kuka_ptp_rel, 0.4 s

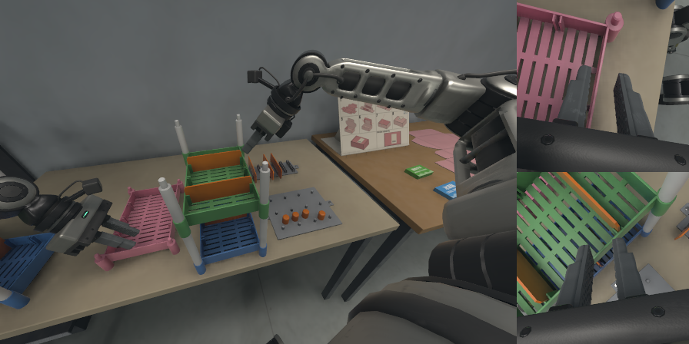R joints 114 69 -100 115 -79 62 3, 466 -221 257, 42 39 -82, 68 -74 0, 20. L joints 80 41 -89 83 116 -69 110, 475 106 90, -15 -55 -82, -96 26 1, 24. Torso joints 344. Base. Head -30 37. Camera 115 -44 471, 69 -40 -61, -50 -86 0

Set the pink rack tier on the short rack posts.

R: PTP_REL {A1 -5.51, A2 2.75, A3 -3.88, A4 -3.82, A5 -11.78, A6 -3.79, A7 10.55}
L: PTP_REL {A1 -0.07, A2 -0.23, A3 -0.06, A4 -0.46, A5 0.06, A6 0.00, A7 -0.27}
